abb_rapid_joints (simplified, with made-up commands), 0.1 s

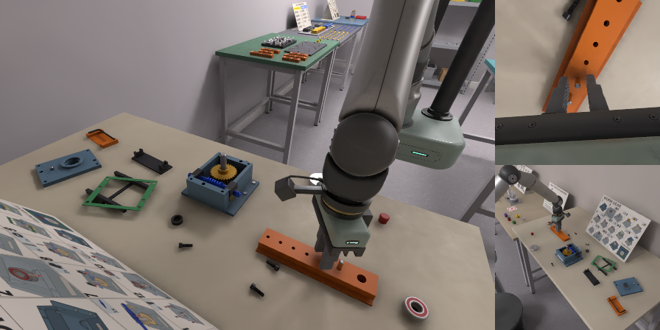R joints 12 44 11 92 -11 45 65, 609 -40 37, 0 0 -100, -87 -49 0, 24. Torso joints 510. Base. Camera 918 -42 421, -73 -36 -59, -47 88 4
MoveAbsJ [11.7,44.2,11.1,91.6,-11.2,45.3,64.8], v10, fine, tool0;
g_MoveTo 23.8;
Set_torso [510.0];
Set_base [0.0,0.0,0.0];

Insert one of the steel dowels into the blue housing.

g_MoveTo 0.0;
